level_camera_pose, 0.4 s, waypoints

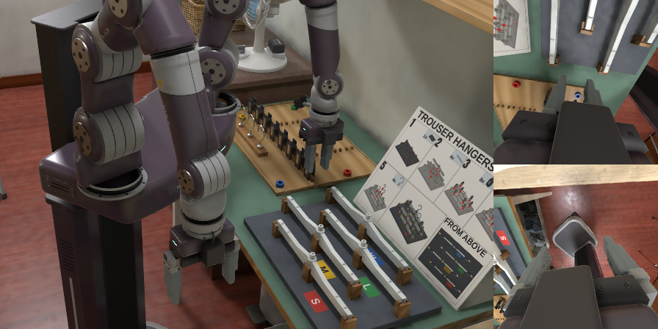R -36 720 760, 0 100 1, -86 0 -52, 94. L 218 788 1266, 0 100 -2, -92 -1 -39, 33. Base. Camera 931, 3 53 85, 100 -6 0
R491680440500600501414500448094 L554697567500600498408499461033 B500500500

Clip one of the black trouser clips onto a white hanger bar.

R491680440500600500414500448094 L556705598500600500408500461033
